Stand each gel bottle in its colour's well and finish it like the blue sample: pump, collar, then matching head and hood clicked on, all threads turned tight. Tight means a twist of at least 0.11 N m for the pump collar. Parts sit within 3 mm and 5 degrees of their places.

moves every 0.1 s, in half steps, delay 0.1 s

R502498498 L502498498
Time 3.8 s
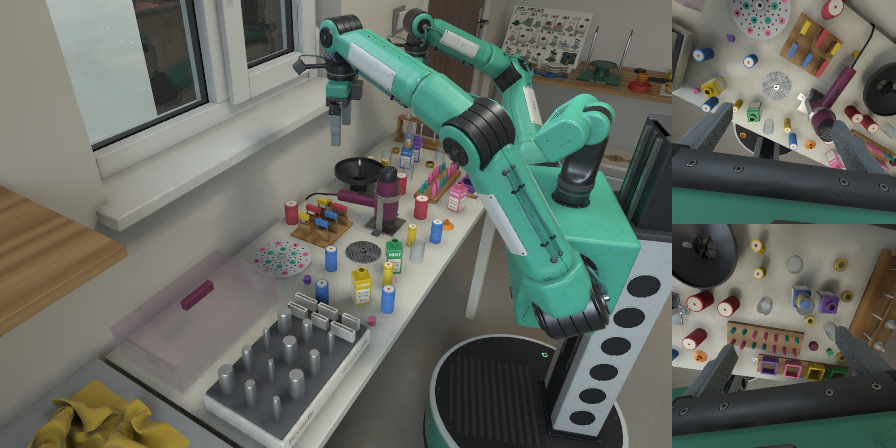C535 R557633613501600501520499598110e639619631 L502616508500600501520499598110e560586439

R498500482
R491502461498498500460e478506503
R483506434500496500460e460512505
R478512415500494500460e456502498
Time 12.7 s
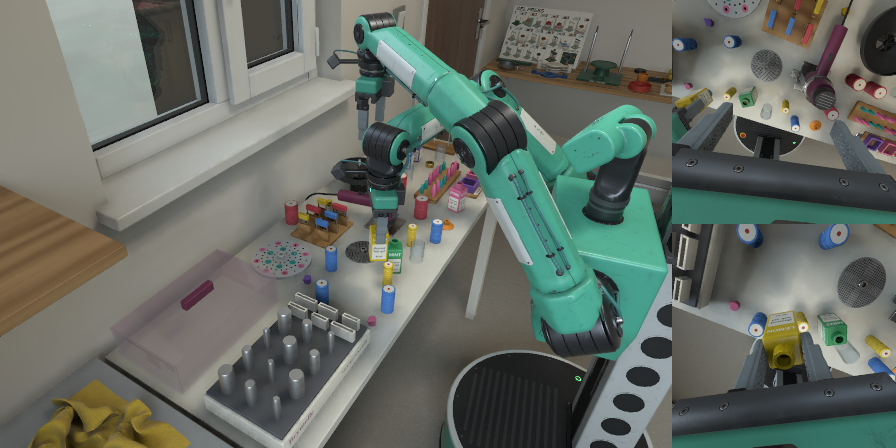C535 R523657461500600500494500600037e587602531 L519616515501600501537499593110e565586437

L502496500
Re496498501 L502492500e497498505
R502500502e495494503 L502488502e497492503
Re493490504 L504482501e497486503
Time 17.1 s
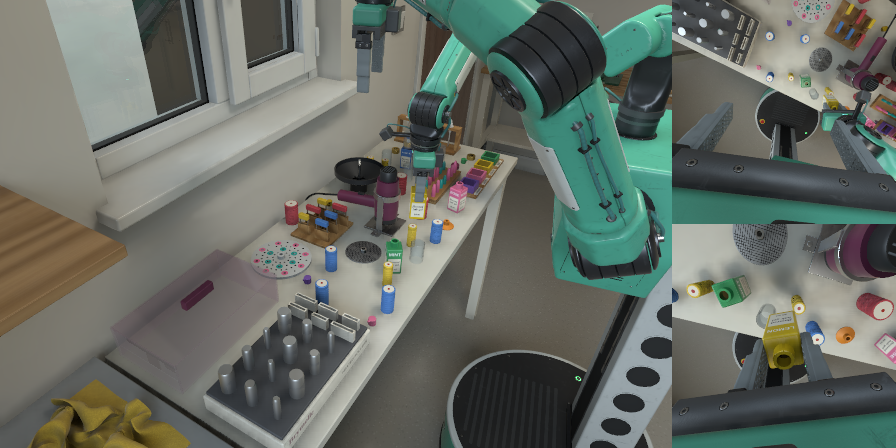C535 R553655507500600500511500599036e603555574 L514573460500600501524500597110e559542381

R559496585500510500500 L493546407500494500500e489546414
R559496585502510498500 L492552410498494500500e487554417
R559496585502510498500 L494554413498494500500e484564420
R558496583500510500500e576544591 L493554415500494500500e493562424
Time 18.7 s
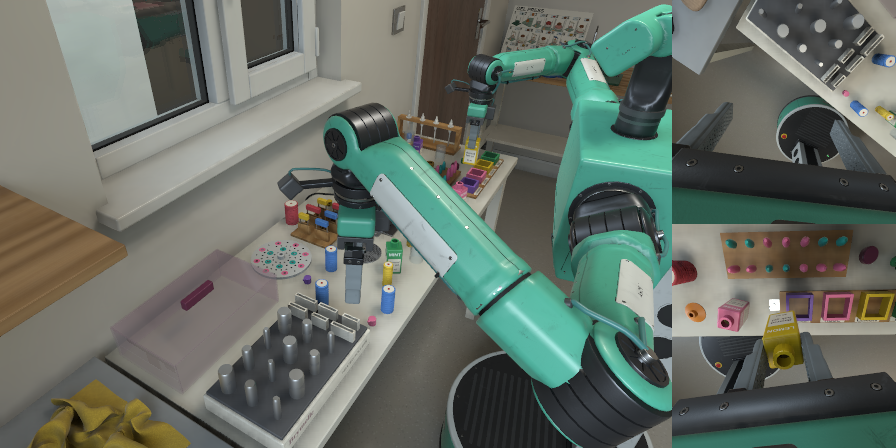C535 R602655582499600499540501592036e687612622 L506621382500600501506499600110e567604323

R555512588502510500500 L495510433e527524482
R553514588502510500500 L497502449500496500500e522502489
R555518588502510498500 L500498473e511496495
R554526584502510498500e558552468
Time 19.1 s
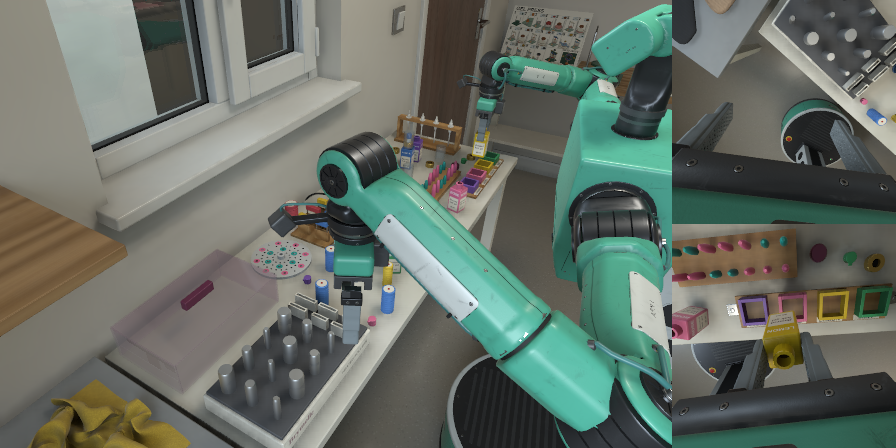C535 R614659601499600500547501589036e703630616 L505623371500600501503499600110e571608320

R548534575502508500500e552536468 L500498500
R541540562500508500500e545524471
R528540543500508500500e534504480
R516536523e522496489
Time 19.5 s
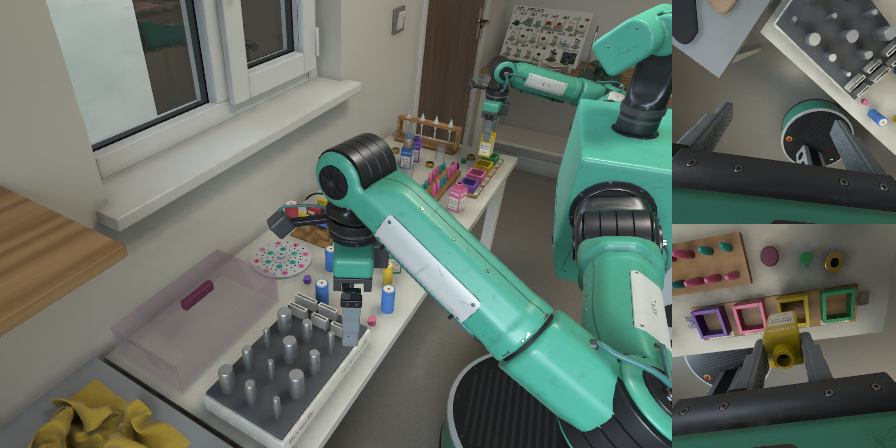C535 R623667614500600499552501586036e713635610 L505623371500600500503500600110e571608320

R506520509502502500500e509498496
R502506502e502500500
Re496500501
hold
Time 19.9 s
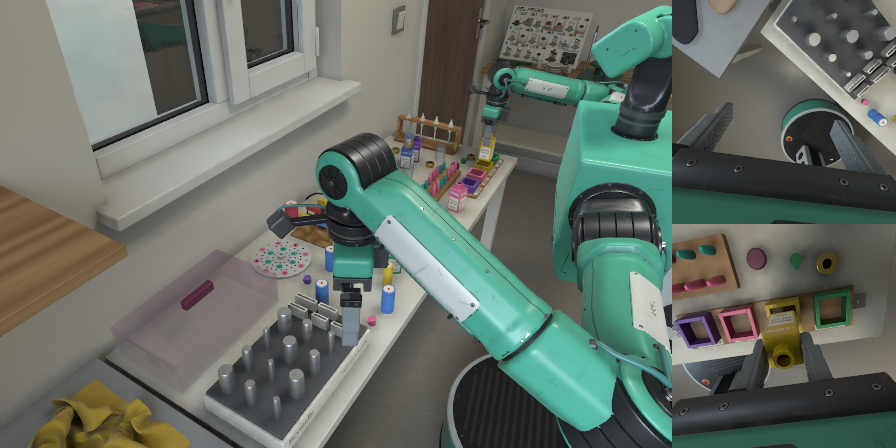C535 R624670615500600500553500585036e715635609 L504622371500600500503500600110e571608320

hold
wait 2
L503498497
L505496497
hold
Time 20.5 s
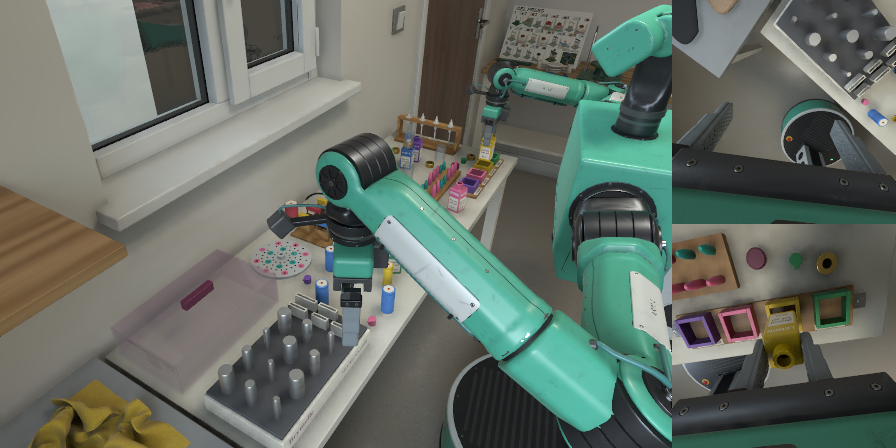C535 R624670615500600500553500585036e715635609 L505622371500600500503500600110e571608320

hold
hold
R500512500500502500500
R500528502500504500500
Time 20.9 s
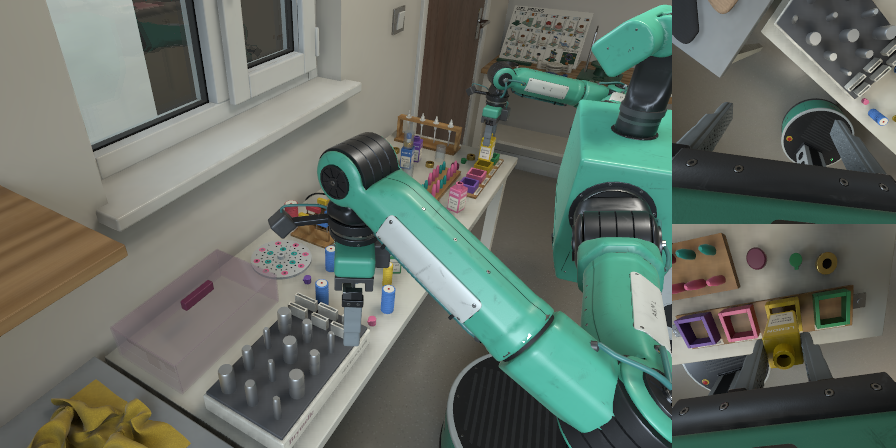C535 R624672615500600500553500585036e715635609 L505622371500600500503500600110e571608320

R500536502
R502536500
R502530498
R502522498
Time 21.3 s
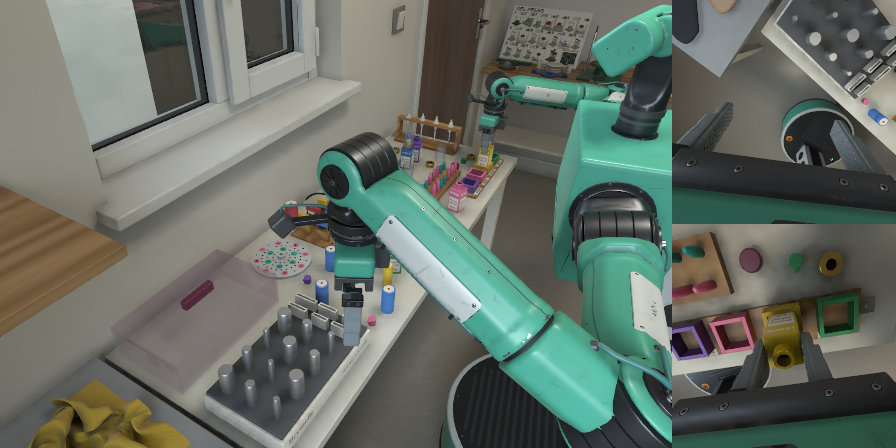C535 R623679615500600500554500584036e716635608 L505622371500600500503500600110e571608320

R502512500
Re498508498
hold
hold
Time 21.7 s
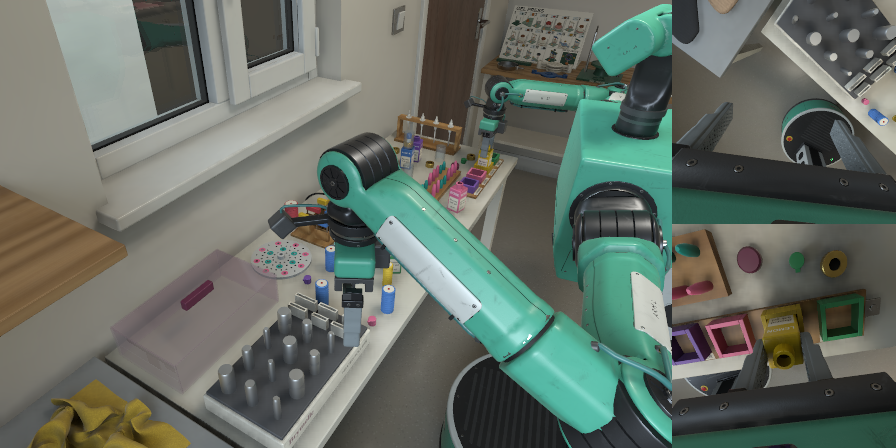C535 R623681615500600501554500584037e716636608 L505622371500600501503500600110e571608320

R502502500500500500513
hold
hold
hold
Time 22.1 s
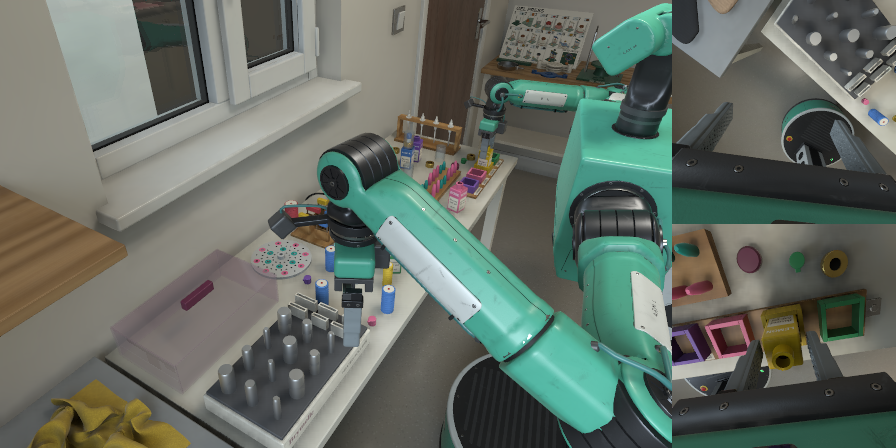C535 R623681615500600501554500584050e716636608 L505622371500600500503500600110e571608320

hold
hold
R500476500
R496452501498502500500
R483436506498516498500
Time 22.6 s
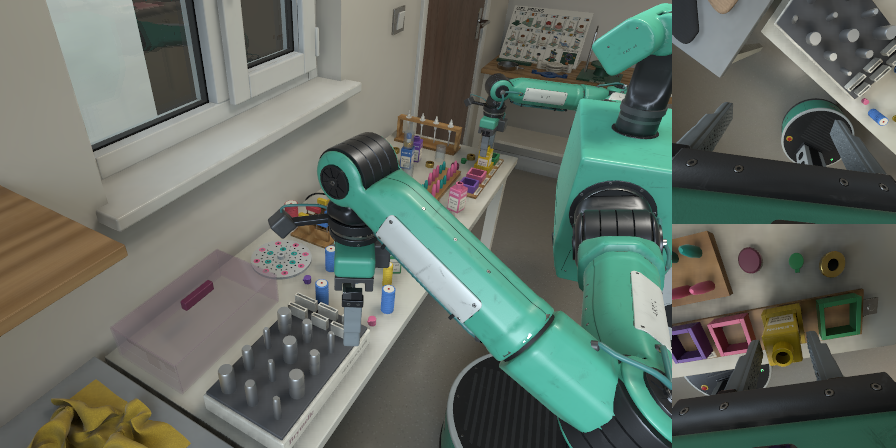C535 R623676615500600500554500584050e715635609 L505622371500600500503500600110e571608320

R464430514500534498503
R440444524500550500500
R423464530500560500500
R415482534500564498500
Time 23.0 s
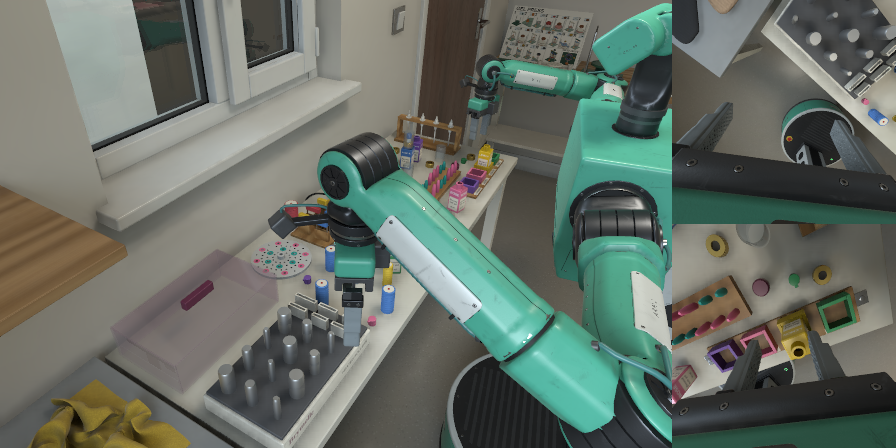C535 R610665620500600500580500561053e703625616 L505622371500600500503500600110e571608320

R412494535500564498500
R413506534502564500500
R414512536502564502500
R412512537500564502500e415456515
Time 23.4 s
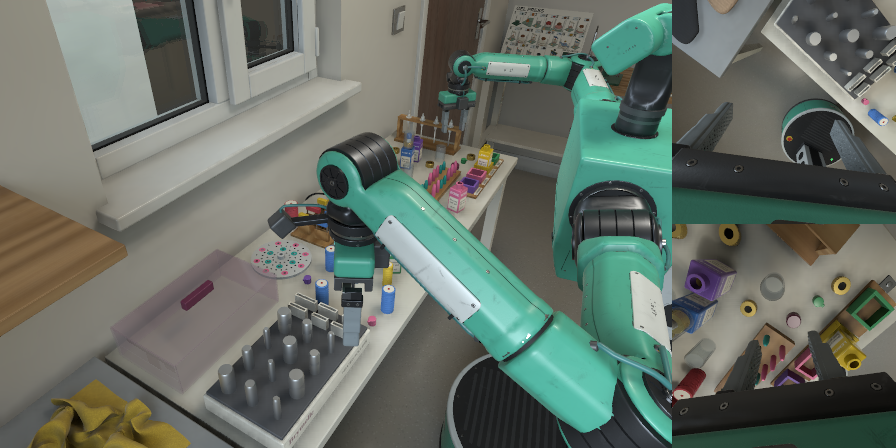C535 R591666627501600500599499516053e684614623 L505622371500600500503500600110e571608320

R414512536500564500500e408454511
R422510534502560500500
R433510530502550502500
R448508524502540502500
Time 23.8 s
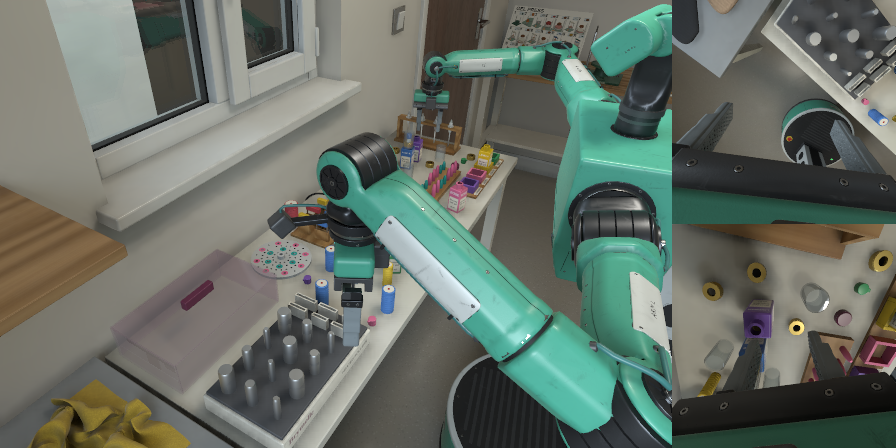C535 R573669634501600499596499473053e666607624 L505622371500600500503500600110e571608320

R463504517500530502500
R479502509500516502500
hold
hold
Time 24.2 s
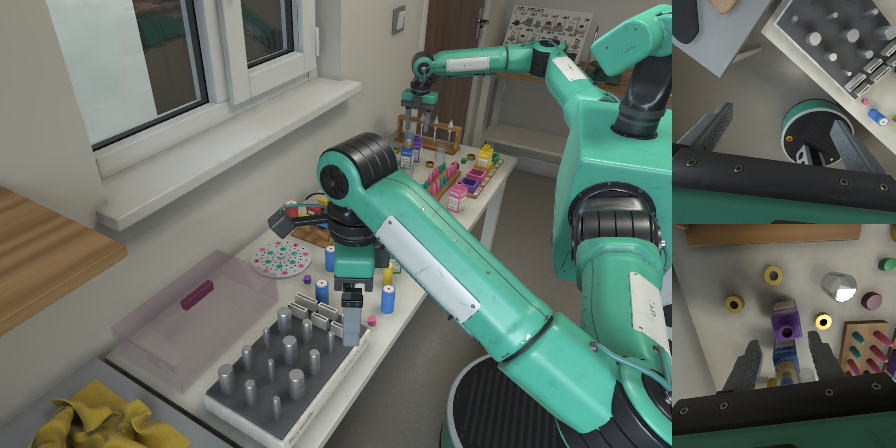C535 R567670637500600500591500459053e660606624 L505622371500600500503500600110e571608320

hold
R505516497500502500500
R507536494500504500500
R507548496500504500500
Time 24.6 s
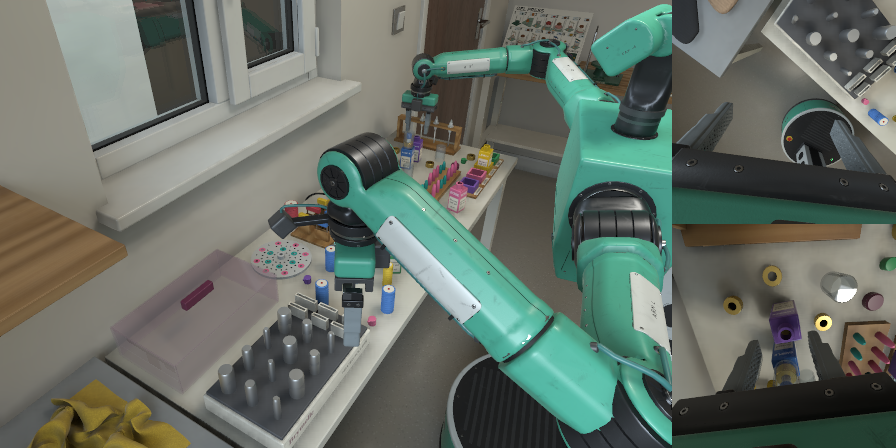C535 R568674636500600500591500458053e660607625 L505622371500600501503499600110e571608320

R506548499
R502540500
R502530500
R502514500
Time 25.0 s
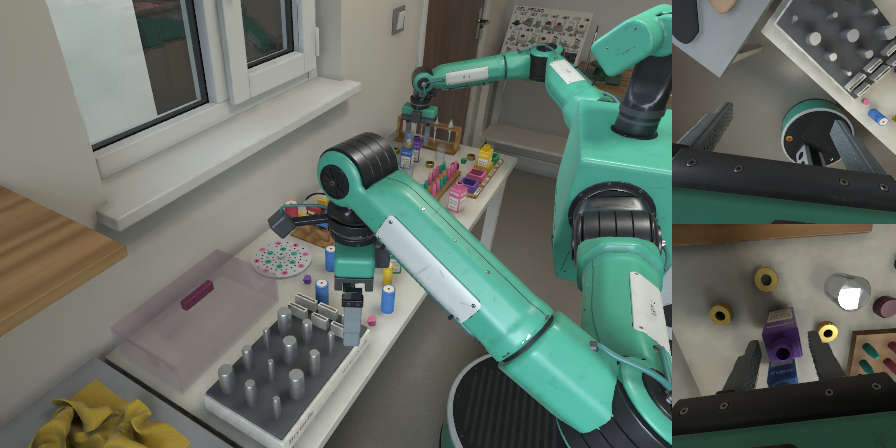C535 R568683636500600500590499457053e660609625 L505622371500600500503500600110e571608320

hold
R502498500
R502498500500502500480
hold
hold
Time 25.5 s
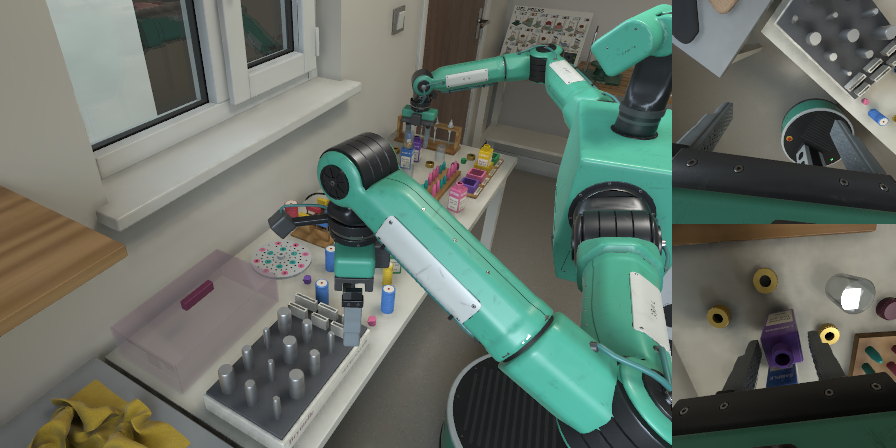C535 R568683636500600500590499457039e660610625 L505622371500600500503500600110e571608320

hold
hold
hold
R502476500500500502504e498486498
R502450500e502480498
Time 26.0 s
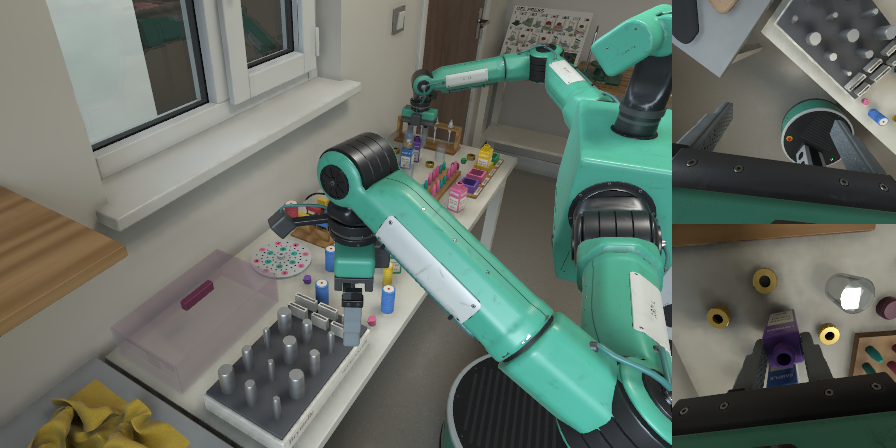C535 R568683636501600500590499456037e660609625 L505622371500600500503500600110e571608320

R503424497
R505410495500496500500
R508402492500486500500
R511402487500474500500
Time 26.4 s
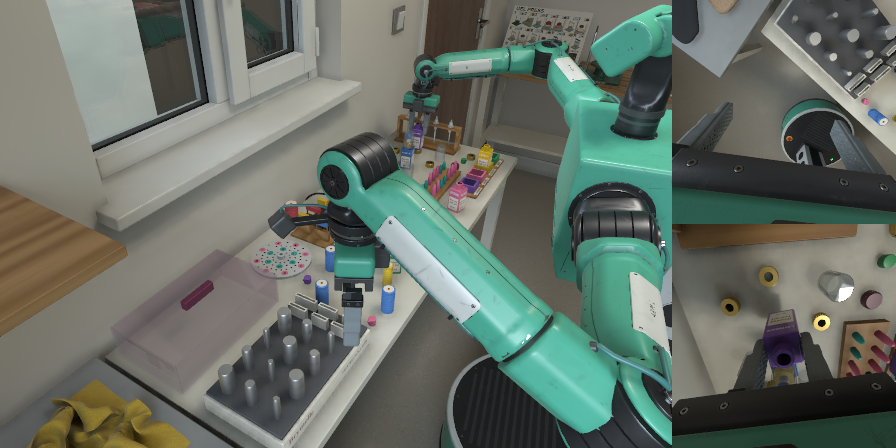C535 R569666635500600500591500459037e663605624 L505622371500600500503500600110e571608320

R517402478500462500500
R523410466500454500500
R535436449500452500500e524488497
R546464432500452498500
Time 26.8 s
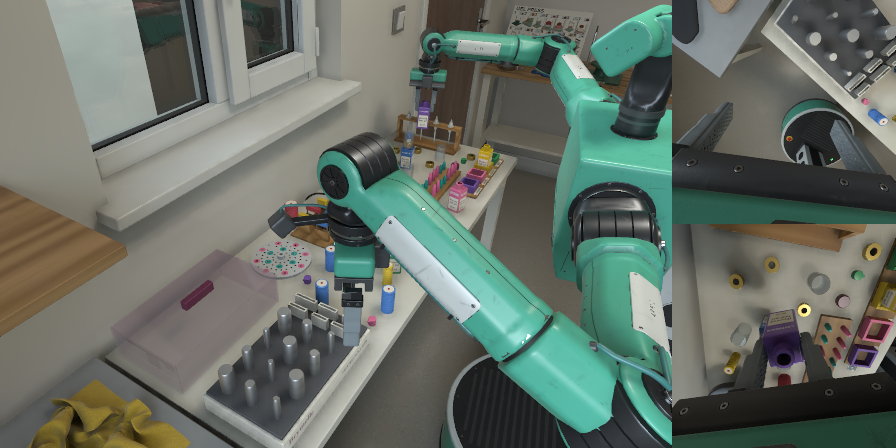C535 R573647630499600500599501487037e668602623 L505622371500600500503500600110e571608320

R552498424500452498500
R554524424500452500500
R554536424500452500500
R554540422498450500500
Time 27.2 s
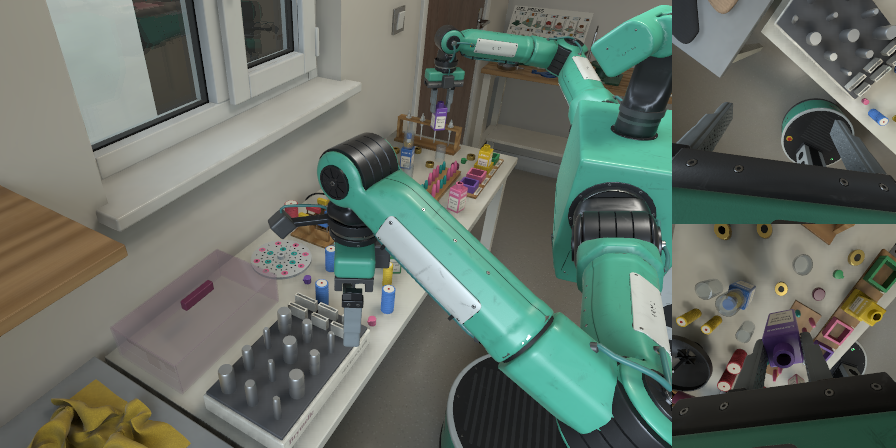C535 R584647614500600501597500524037e677607623 L505622371500600500503500600110e571608320

R553540420498450498500
R554542422498452498500
R550544425498452500500
R549548427500452500500
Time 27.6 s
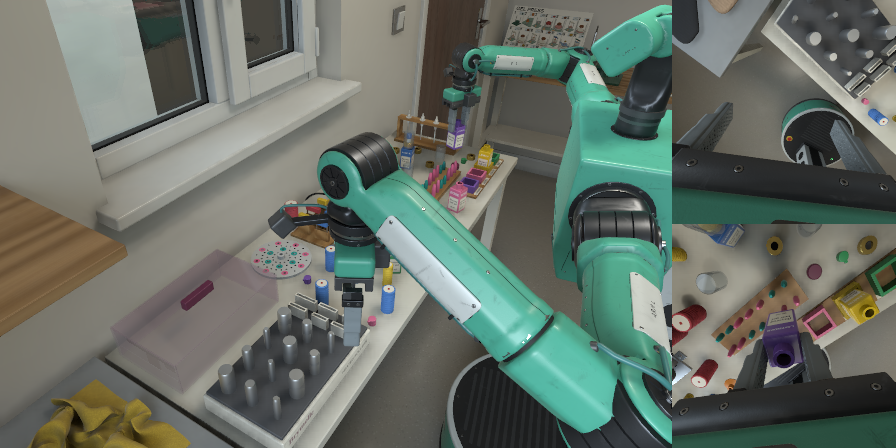C535 R595656597500600500582500557037e685614622 L505622371500600500503500600110e571608320

R543550439500456500500
R534552451498462500500
R521548468498470500500
R512540483500478500500
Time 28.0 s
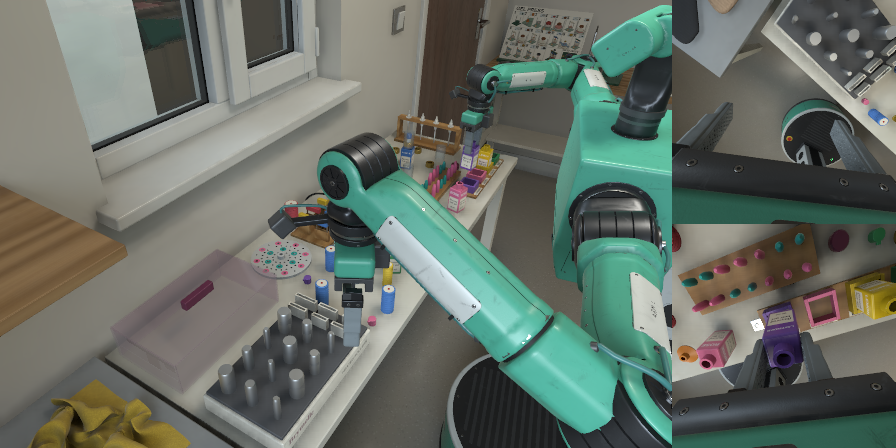C535 R602666586500600500562500578037e689617622 L505622371500600501503499600110e571608320

R506522492500488500500
hold
hold
hold
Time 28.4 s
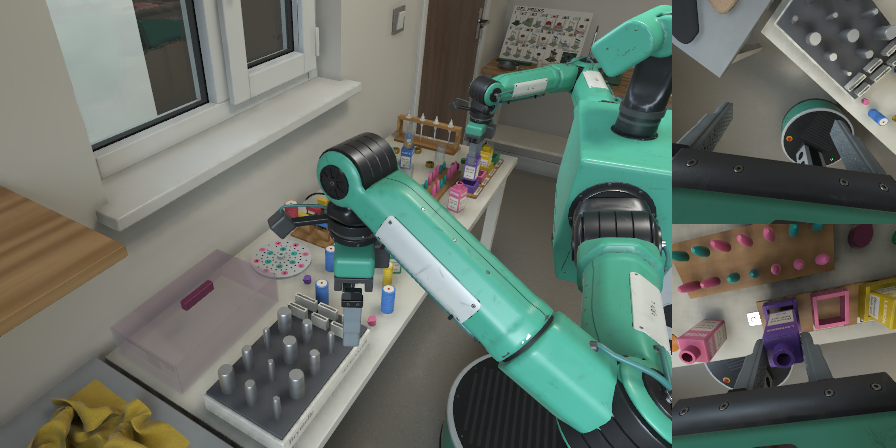C535 R604672583500600500554500584037e689618621 L505622371500600500503500600110e571608320

R500512500
R498526498
R500532498
R502530500
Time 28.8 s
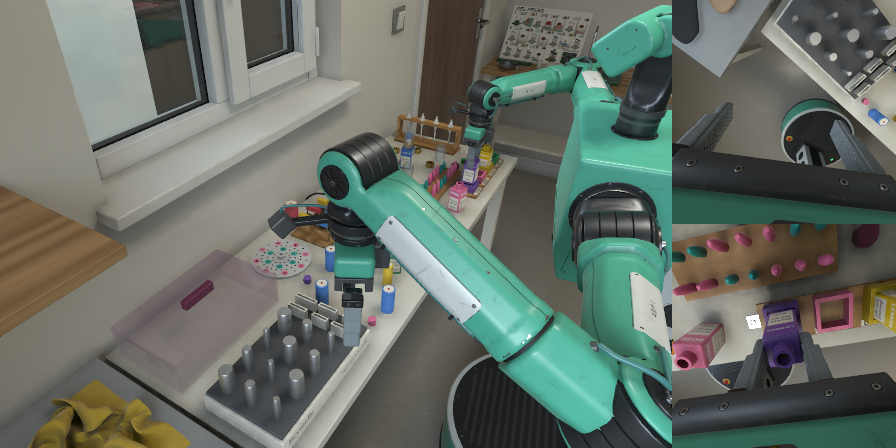C535 R603676583500600500554500584037e689618622 L505622371500600500503500600110e571608320

R502528500
R502522500
R502512500
hold
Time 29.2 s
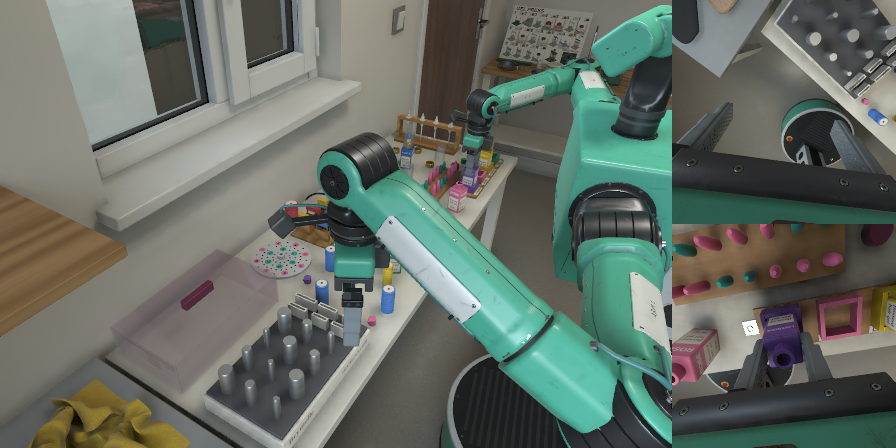C535 R603681583500600500554500584037e688619622 L505622371500600501503499600110e571608320

hold
hold
R502502500498498500513
hold
hold
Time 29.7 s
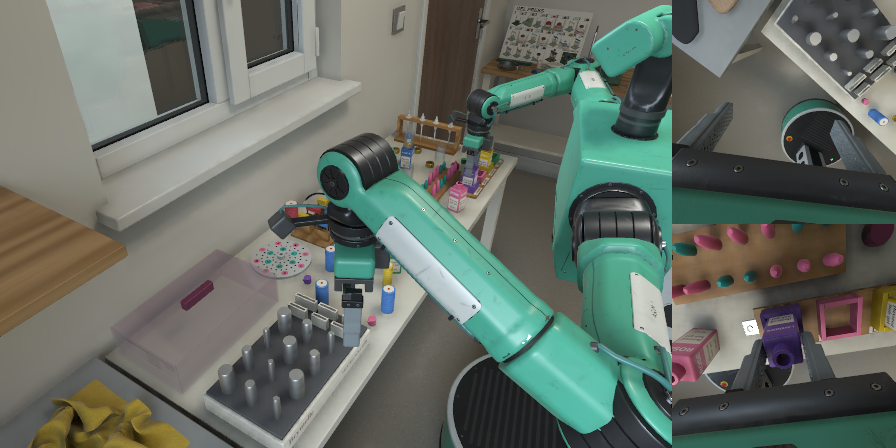C535 R603681583500600500553500585050e688619622 L505622371500600500503500600110e571608320

hold
hold
hold
R500474500
R499448494500502500500e492486500
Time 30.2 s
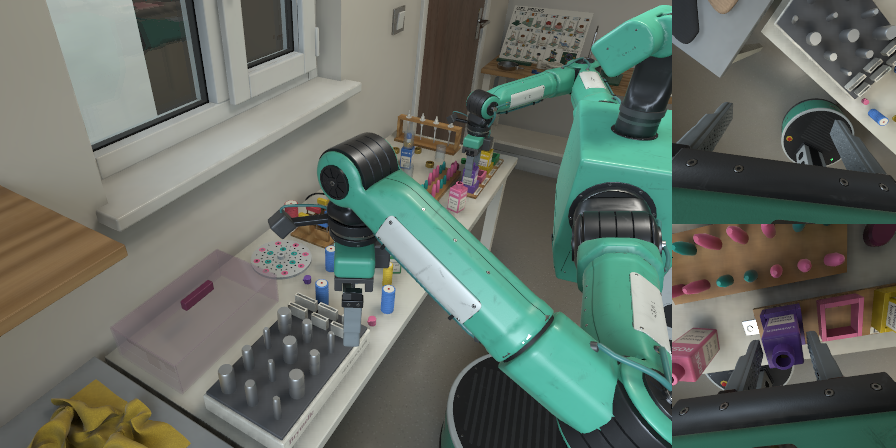C535 R603680583500600500553500585050e688619622 L505622371500600500503500600110e571608320

R491430478502508500500e475470506
R479426455502514500503e447450510
R464448432500518500500e416438511
R456478416500520500500
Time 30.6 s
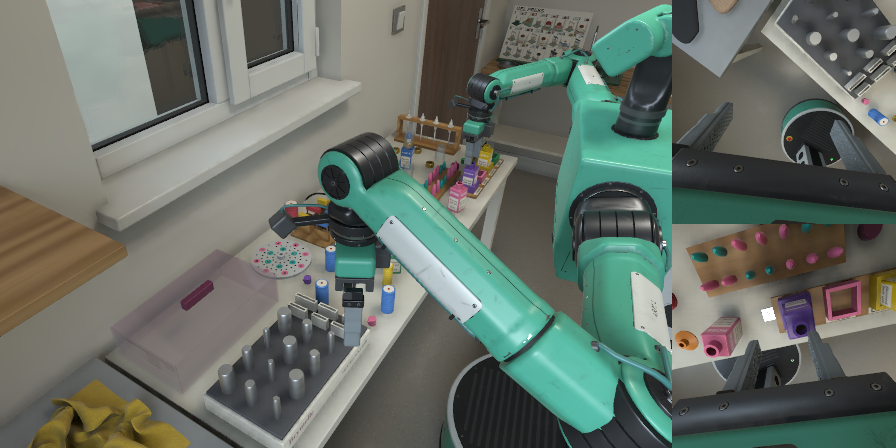C535 R598666574500600500560500580053e678609623 L505622371500600500503500600110e571608320

R456502416500522498500
R460512425500520500500
R471518443498516500500
R481520461498510500500
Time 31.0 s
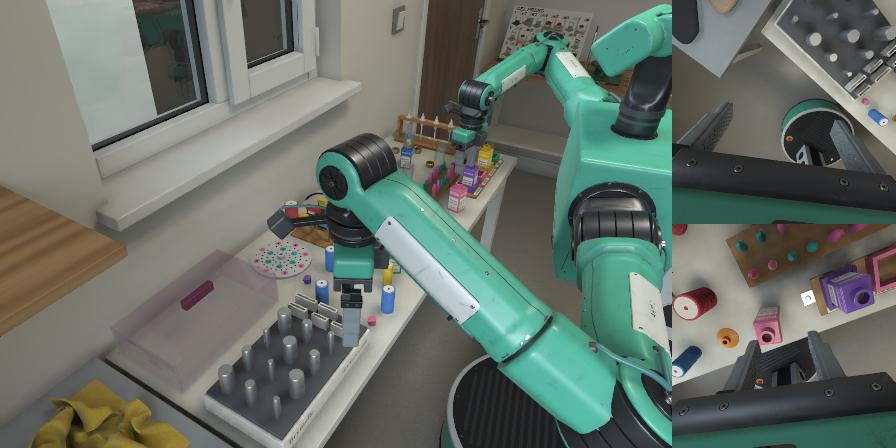C535 R589668558501600500571499570053e655599623 L505622371500600500503500600110e571608320

R492514481498506502500
hold
R502500502500500500500
hold
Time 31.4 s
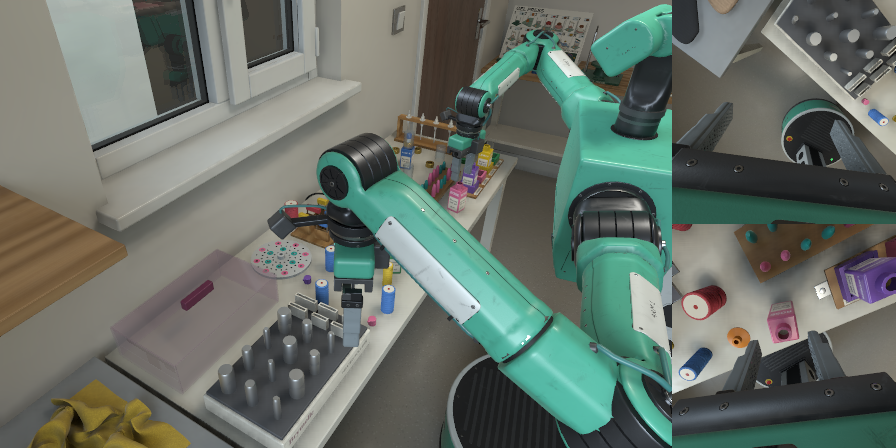C535 R588670555500600500573500568053e651599623 L505622371500600501503500600110e571608320

hold
R502518500
R502536500500498500500e488508501
R502548500e486510501
